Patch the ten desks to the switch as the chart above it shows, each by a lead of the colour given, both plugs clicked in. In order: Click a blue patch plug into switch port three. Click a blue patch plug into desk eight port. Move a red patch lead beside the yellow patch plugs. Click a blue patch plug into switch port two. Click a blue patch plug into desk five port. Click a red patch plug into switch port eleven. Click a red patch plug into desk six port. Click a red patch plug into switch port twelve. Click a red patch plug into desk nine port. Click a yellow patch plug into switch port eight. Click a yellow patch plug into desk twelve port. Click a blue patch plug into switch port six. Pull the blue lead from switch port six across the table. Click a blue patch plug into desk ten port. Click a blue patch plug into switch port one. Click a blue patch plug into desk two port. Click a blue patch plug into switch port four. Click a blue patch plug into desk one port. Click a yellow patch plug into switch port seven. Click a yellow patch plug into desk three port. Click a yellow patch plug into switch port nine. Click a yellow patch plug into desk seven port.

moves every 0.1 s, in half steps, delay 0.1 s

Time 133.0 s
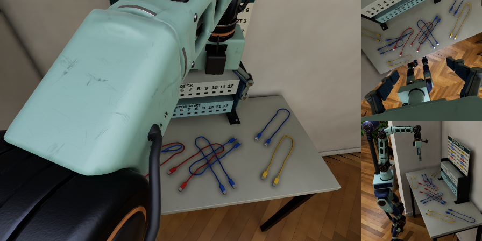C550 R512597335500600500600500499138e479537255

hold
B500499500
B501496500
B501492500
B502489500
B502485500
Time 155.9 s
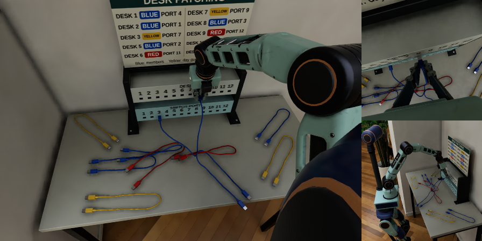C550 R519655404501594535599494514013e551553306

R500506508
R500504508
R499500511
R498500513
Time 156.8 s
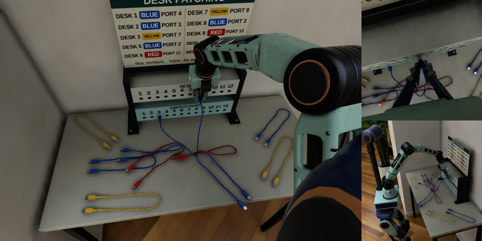C550 R519656405501594533599494514013e551554308

R500498506
R500496500
hold
R499496504
R497500505499500504500
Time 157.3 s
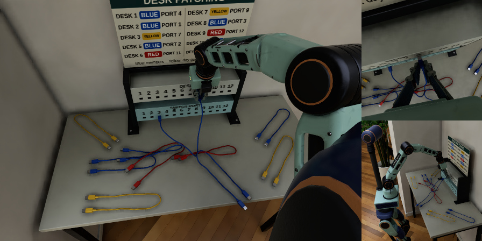C550 R519656405501594535599494514013e551553307

R495500506500500506500
R495498506501500498500
R497496505503500489500
R502498506504500499500
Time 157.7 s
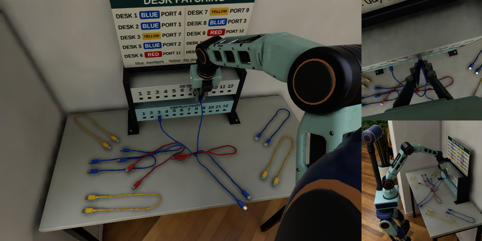C550 R519655405500594534599495513013e551553307

R506500506501500510500
R504504505501500504500
R497506505503500491500
R492502502503500495500
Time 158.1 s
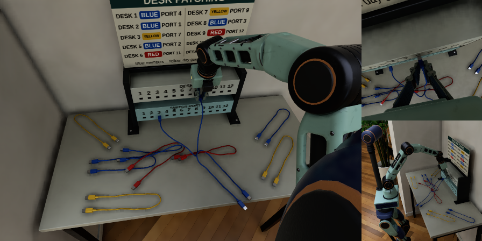C550 R519656405500594534599495513013e551553307

R496496501500500508500
R497496503499498509500
R497498505500498500500
R497498505503500495500
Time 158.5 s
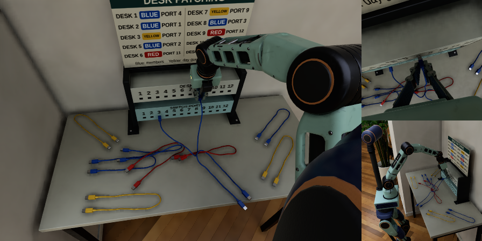C550 R519656405499594534599496514013e551554308

hold
hold
R499498509
R498500515
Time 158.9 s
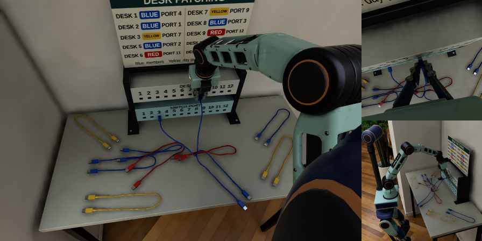C550 R519656405502594534599493513013e550554308

R499500523
R499502530
R497502537
R496502543
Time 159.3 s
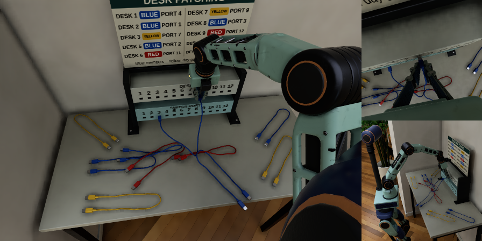C550 R519656405502595532599493514013e550555310

hold
hold
R502500514
R502500506
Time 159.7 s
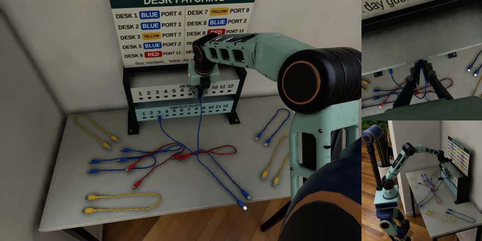C550 R518656408502594533599494514013e550556311

R502500499
R503500497
hold
hold
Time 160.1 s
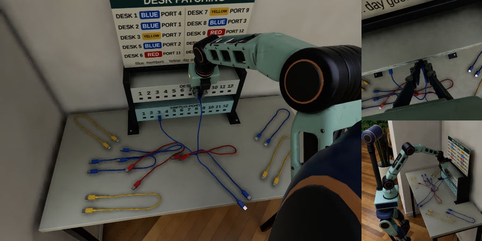C550 R518656408501594535599494514013e550555309

R503498503
R501498510
R500500515500500500500
R500500521
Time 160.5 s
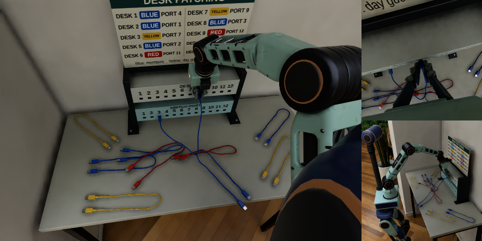C550 R518656408501594534599494514013e550556310

hold
hold
R501500510
R502500501504500501511
